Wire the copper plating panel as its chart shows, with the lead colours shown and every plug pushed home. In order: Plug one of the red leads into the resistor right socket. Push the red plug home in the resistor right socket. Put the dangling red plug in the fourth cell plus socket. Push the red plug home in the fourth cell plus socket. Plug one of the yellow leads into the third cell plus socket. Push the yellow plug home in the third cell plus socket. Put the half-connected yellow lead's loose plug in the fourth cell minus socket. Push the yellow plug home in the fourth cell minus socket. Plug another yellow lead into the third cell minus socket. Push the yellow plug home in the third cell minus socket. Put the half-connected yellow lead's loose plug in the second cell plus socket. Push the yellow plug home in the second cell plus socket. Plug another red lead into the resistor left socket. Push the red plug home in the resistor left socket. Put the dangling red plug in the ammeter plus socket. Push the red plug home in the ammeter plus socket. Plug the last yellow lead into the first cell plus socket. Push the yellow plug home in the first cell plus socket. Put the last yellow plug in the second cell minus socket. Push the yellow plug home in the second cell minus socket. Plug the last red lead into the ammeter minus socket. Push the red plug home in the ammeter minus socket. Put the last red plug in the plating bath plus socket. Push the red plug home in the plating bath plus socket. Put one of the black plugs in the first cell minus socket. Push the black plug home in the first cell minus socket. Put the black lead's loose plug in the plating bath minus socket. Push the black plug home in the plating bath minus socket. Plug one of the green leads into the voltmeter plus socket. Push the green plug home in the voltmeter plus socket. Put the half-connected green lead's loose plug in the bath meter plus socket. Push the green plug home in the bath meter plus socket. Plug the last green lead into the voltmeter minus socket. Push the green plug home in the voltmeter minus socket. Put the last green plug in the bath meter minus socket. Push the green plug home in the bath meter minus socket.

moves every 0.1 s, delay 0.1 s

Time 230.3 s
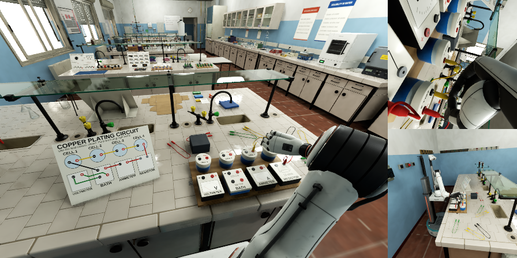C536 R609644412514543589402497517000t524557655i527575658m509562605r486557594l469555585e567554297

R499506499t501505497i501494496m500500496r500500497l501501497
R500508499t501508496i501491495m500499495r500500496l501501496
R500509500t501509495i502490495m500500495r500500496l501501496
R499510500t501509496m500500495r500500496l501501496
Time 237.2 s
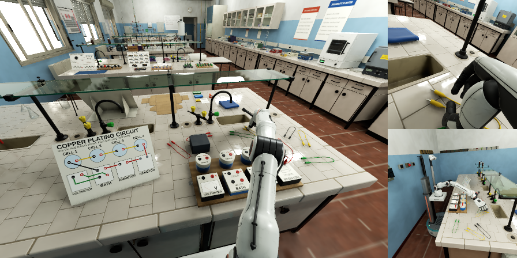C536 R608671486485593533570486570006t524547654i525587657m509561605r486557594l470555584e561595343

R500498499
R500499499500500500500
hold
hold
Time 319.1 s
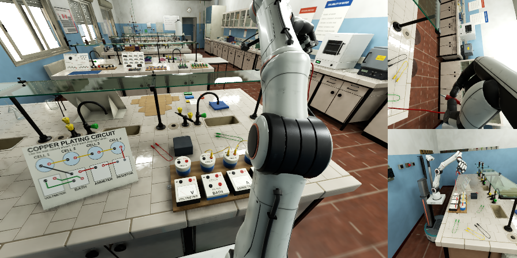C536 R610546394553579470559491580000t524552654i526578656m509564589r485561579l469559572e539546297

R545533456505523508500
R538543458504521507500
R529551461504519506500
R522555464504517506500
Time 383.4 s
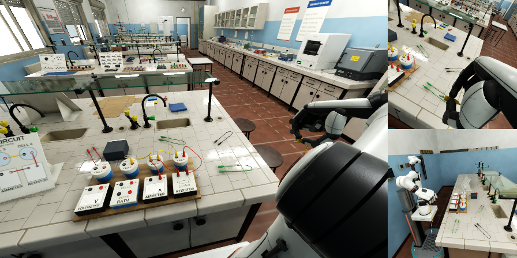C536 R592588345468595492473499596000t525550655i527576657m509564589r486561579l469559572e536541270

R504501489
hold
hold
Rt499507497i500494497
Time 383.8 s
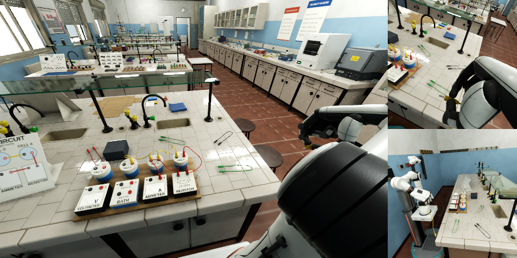C536 R593588341466593490474501596000t525550655i527576657m509564589r486561579l469559572e537541270

R500500500499500500500t499505498i500496498
Rm500500501
Rr500500501
B500501500
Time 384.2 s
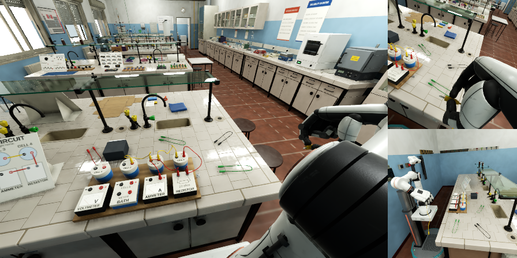C536 R593588341466593489474502596000t525550655i526576657m509564589r486561579l469559572e537541270

B500505500
B499511500
B499518500
B499524500
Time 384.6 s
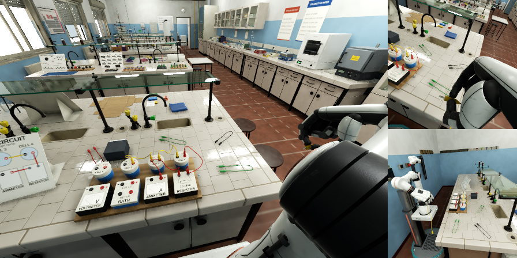C536 R593589341465593489474502596000t524550655i526576657m509564589r486561580l469559572e537541270

B498529500
B498534500
B498539500
B497544500
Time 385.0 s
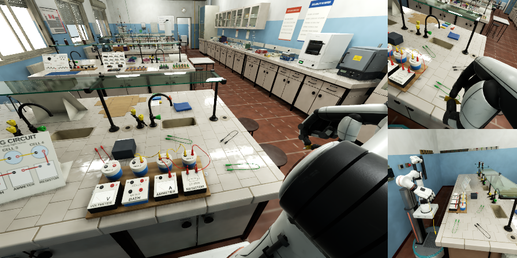C536 R593588341466593489474502596000t524550655i526576657m509564589r486561580l469559572e535541270

B497549500
B497553500
B497557500
B496560500
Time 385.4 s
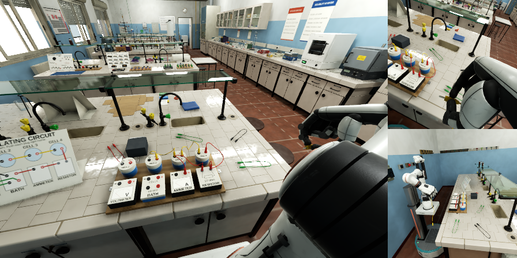C536 R593588341466593489474502596000t524550655i526576657m509564589r486561580l469559572e534541269

B496564499
R498499499 B496566499
B496568500
B496571500
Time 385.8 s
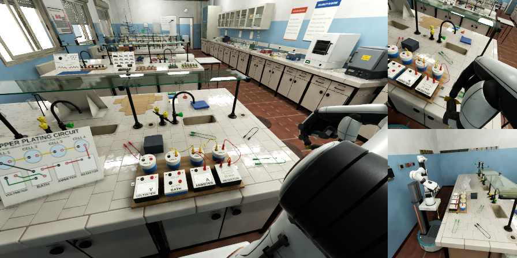C536 R593588341466593489474502596000t524550655i526576657m509564589r486561580l469559572e533541269

B496572500
B496572500
B495573500
B495573500
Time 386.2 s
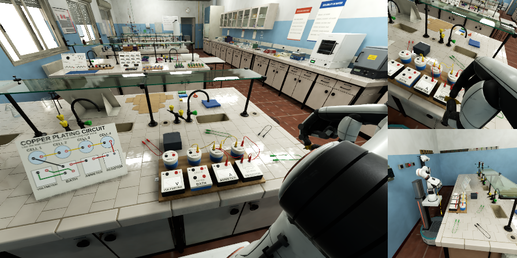C536 R593588341466593489474502596000t524550655i526576657m509564589r486561580l469559572e533541269

B496572500
B496570500
B496569500
B496568500
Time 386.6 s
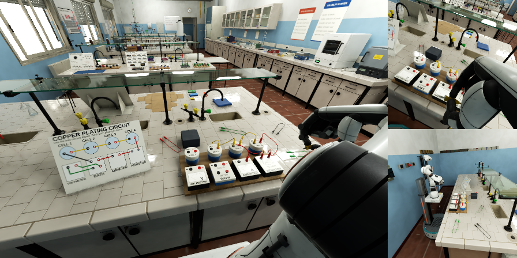C536 R593588341466593489474502596000t524550655i526576657m509564589r486561580l469559572e537541270

B496565499
B496562499
B496558500
B497555500
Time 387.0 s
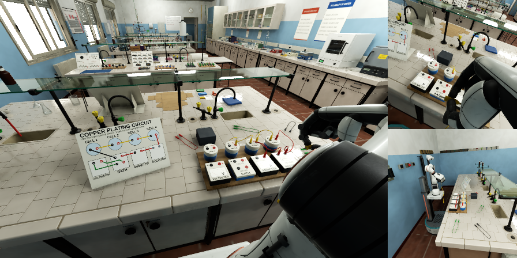C536 R593588341466593489474502596000t524550655i526576657m509564589r486561580l469559572e537541270

B497551500
B497546500
B498541500
B498537500
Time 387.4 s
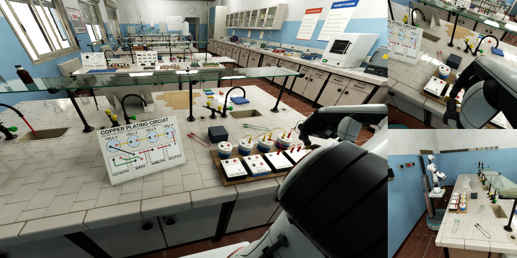C536 R593588341466593489474502596000t524550655i526576657m509564589r486561580l469559572e537541270

B498531500
B498526500
B499520500
B500515500
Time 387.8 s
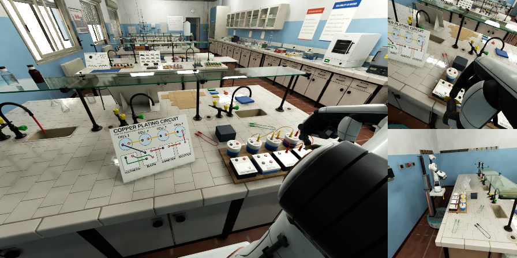C536 R593588341466593489474502596000t524550655i526576657m509564589r486561580l469559572e536541270

B500509500
hold
hold
hold
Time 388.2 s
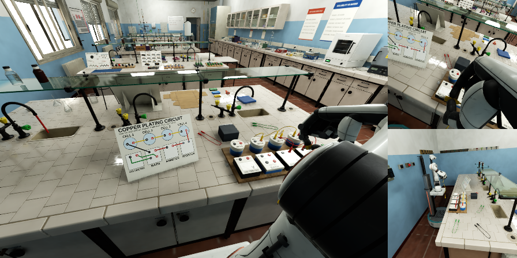C536 R593588341466593489474502596000t524550655i526576657m509564589r486561580l469559572e537541270

hold
hold
hold
hold
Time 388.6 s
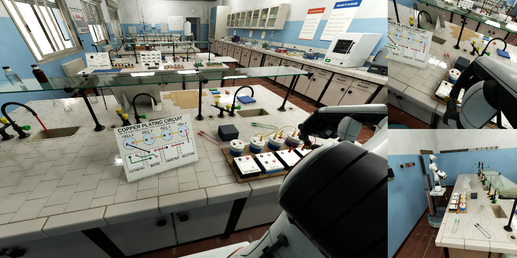C536 R593588341466593489474502596000t524550655i526576657m509564589r486561580l469559572e537541270

hold
hold
hold
hold
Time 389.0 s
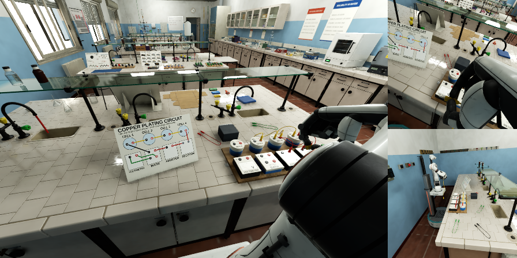C536 R593588341466593489474502596000t524550655i526576657m509564589r486561580l469559572e537541270

hold
hold
hold
hold
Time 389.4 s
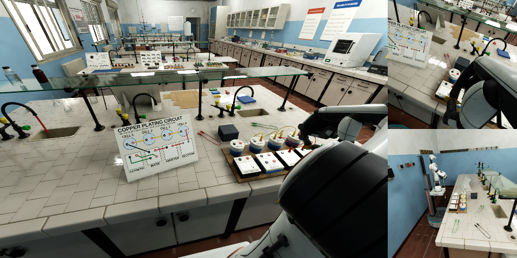C536 R593588341466593489474502596000t524550655i526576657m509564589r486561580l469559572e537541270

R489483507
R477465515
R465448522500499499500t501505498i501495497
R457440526r500500499
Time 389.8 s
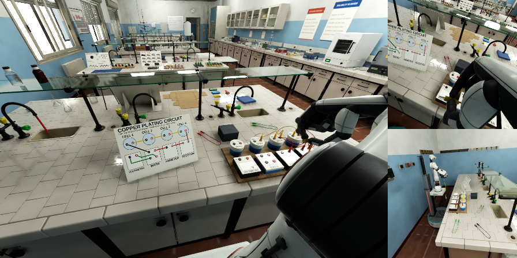C536 R587578345466593489474502596000t524550655i526576657m509564589r486561580l469559572e535541270

R450435529501499500500t501506498i501494497
R445439532t501507497i501494496
R438456537501499500500t501508497i501493496
R432477540t501509496i502492496
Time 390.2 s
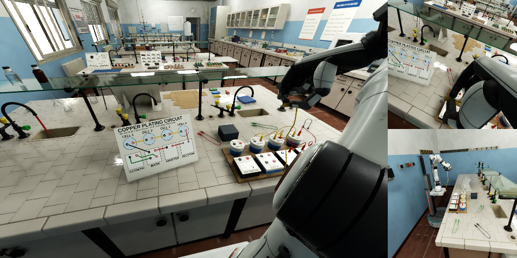C536 R561550361468594487471503596000t525551655i526576657m509564589r486561580l469559572e535541271

R433496539502500498500i502491495
R437507536504501495500m500500499r499501499
R444515532505501492500
R450521528507501489500
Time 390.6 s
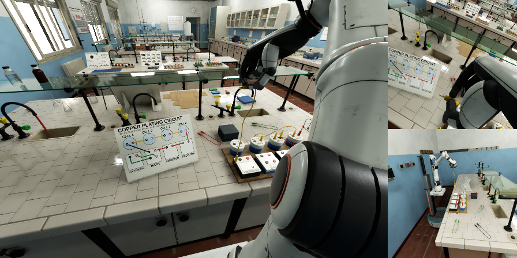C536 R536551375475596487471505596000t525551655i527576657m509564589r486561580l469559572e533541269

R453525527508501486500
R454527526508501485500
R455528525508502485500
R457534525508503485500
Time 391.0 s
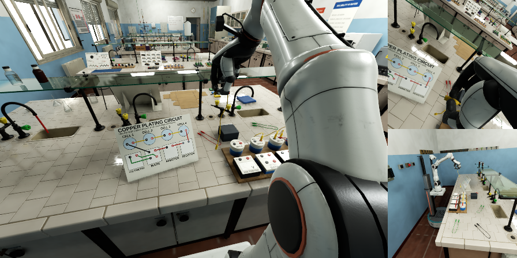C536 R514564389499600496473504596000t525551655i527576657m509564589r485561579l469559572e532541266

R462546523507507486500
R475560520506512490500
R500569517504516495500
R525573516502519499500
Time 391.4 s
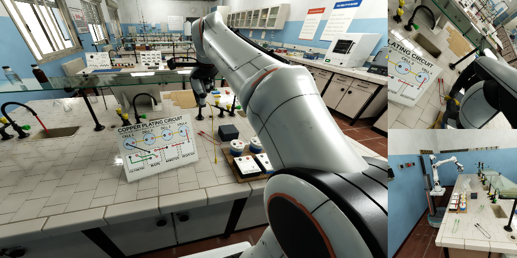C536 R505588398516599500490501599000t525551655i527576657m509564589r485561579l469559572e532541267

R545572517501520502500
R553564518499522507500
R549546516496527517500
R541530512494532525500
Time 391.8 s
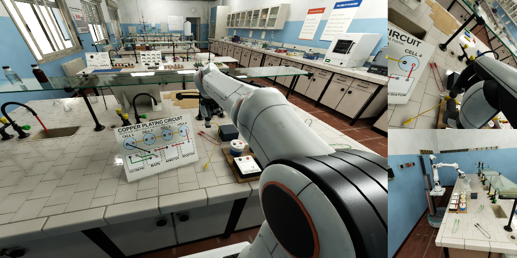C536 R522614405501600493524507597000t525551655i527576657m509564589r485561579l469559572e531541273

R533518508493534528500
R527511506493534529500
R525509505492534529500
R523509504491534528500
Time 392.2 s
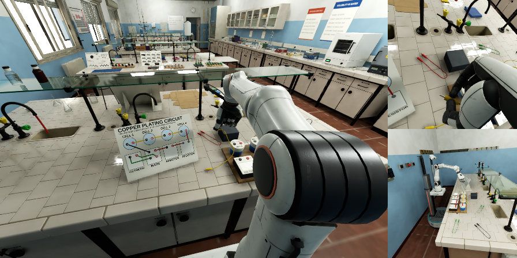C536 R532620409453588493560538571000t525551655i527576657m509564589r485561579l469559572e534542283

R522510504491534527500
R520510503490535527500
R520510502489535527500
R518510501489534526500
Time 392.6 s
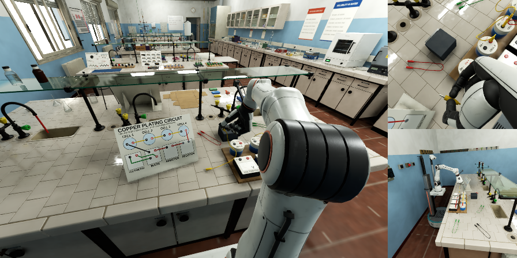C536 R538623412425565513565569533000t525551655i527576657m509564589r485561579l469559572e538544289

R517510501488534527500
R516510501488534527500
R515509501488533527500
R514509501487533527500
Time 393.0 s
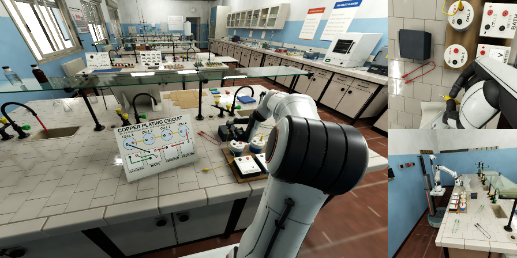C536 R546626415419537546536593489000t525551655i527576657m509564589r485561579l469559572e543545292

R513509501487532527500
R512508501487531528500
R511507502487531529500
R511507503487531530500
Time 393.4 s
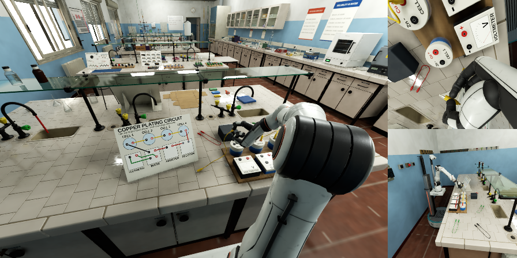C536 R552629417439519577482592464000t525551655i527576657m509564589r485561579l469559572e546546293

R510506503487530530500
R510505503488529531500
R511505504488529532500
R511505505489528532500
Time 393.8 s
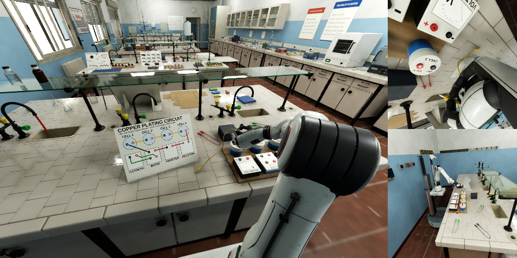C536 R559631420473516595428562469000t525551655i527576657m509564589r485561579l469559572e548546293

R511505506490528534500
R511505505492526533500
R510506504494523530500
R508508504496519525500t500510495
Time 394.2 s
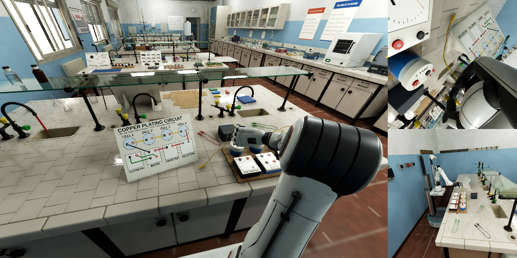C536 R566635423503526596401514500000t525551655i527576657m509564589r485561579l469559572e549547294

R506510503497514518500
R504509502499509512500
R502505500500504505500
hold
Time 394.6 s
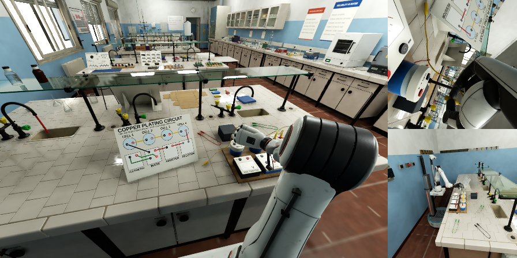C536 R569639425514533593402489518000t525551655i527576657m509564589r485561579l469559572e550548296

Rt500509496i501492496
R499499499500500500500t500506497i501495497
Rt499504497i500496498
Rm500500501
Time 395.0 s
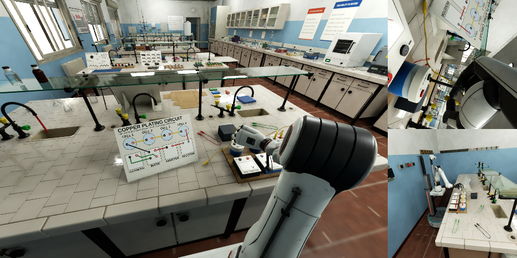C536 R569639425514533593402489519000t525551655i527576657m509564589r485561579l469559572e550548296

Rr500500501
Rt500505498
hold
hold
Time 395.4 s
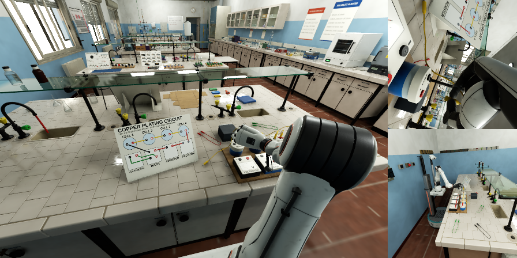C536 R569639425514533593402489519000t524550655i526576657m509564589r486561580l469559572e550548296

R500501499
R501503499501500499500
R501505499501500498500
R501505499
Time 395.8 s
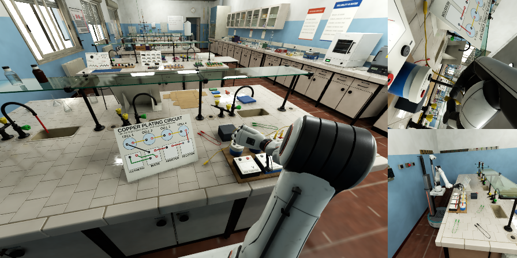C536 R569641425515532594402491519000t524550655i526576657m509564589r485561580l469559572e551548296

R501505499500499498500
R501505499501499498500
R501505499501499498500
R500505499
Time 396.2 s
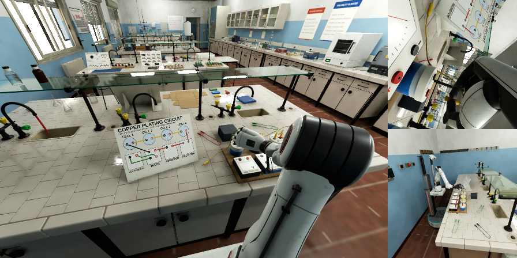C536 R570643425514531594402493517000t524550655i526576657m509564589r485561580l469559572e552549298

R500505499500500499500
R500505499500500499500
R500505499
R500505499
